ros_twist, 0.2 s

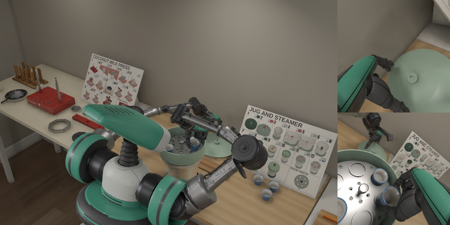R 420 -54 258, -1 0 -100, 99 -16 -1, 26, tips 16 18 124, 15 73 125, 6 45 62, -10 43 55, -22 42 51. L 755 55 74, -1 0 -100, -95 31 1, 96, tips 15 11 123, 23 -105 124, 6 -99 127, -10 -40 66, -22 -39 60. Base. Camera -666 -752 1234, 67 51 -54, 60 -80 -2

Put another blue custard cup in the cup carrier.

right_twist: {linear: {x: 0.000, y: 0.000, z: 0.000}, angular: {x: 0.00, y: 0.00, z: 0.00}}
right_gripper: {position: 0.011}
right_thumb: {thumb_x: 0.000, thumb_y: 0.000, thumb_z: 0.000}
right_index: {index_x: 0.000, index_y: 0.000, index_z: 0.000}
right_middle: {middle_x: 0.000, middle_y: 0.000, middle_z: 0.000}
right_ring: {ring_x: 0.000, ring_y: 0.000, ring_z: 0.000}
right_little: {little_x: 0.000, little_y: 0.000, little_z: 0.000}
left_twist: {linear: {x: 0.000, y: 0.000, z: 0.000}, angular: {x: 0.00, y: 0.00, z: 0.00}}
left_gripper: {position: 0.096}
left_thumb: {thumb_x: 0.000, thumb_y: 0.000, thumb_z: 0.000}
left_index: {index_x: 0.000, index_y: 0.000, index_z: 0.000}
left_middle: {middle_x: -0.001, middle_y: -0.013, middle_z: -0.003}
left_ring: {ring_x: 0.000, ring_y: 0.000, ring_z: 0.000}
left_little: {little_x: 0.000, little_y: 0.000, little_z: 0.000}
cmd_vel: {linear: {x: 0.000, y: 0.000}, angular: {z: 0.00}}
